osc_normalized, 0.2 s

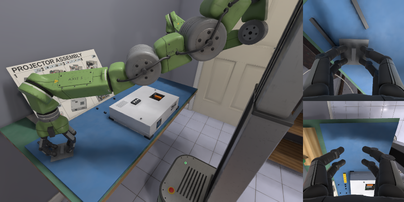R 471 -258 185, 0 0 -100, -100 -1 0, 43, tips 19 -30 146, 18 29 147, -18 29 146, -18 -30 146. L 490 525 29, 0 0 -100, -56 -83 0, 29, tips 18 23 146, 18 -22 147, -18 -23 146, -18 22 146. Base. Camera 16 686 506, 43 -73 -53, -84 -54 6

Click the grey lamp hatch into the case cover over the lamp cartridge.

[-0.001, -0.002, 0.000, 0.000, 0.000, 0.000, 0.33, 0.000, 0.000, 0.000, 0.000, 0.000, 0.000, 0.000, 0.000, 0.000, 0.000, 0.000, 0.000, -0.001, -0.001, -0.002, 0.000, 0.000, 0.000, 0.54, 0.000, 0.000, 0.000, 0.000, 0.000, 0.000, 0.000, 0.000, 0.000, 0.000, 0.000, 0.000, 0.000, 0.000, 0.000]
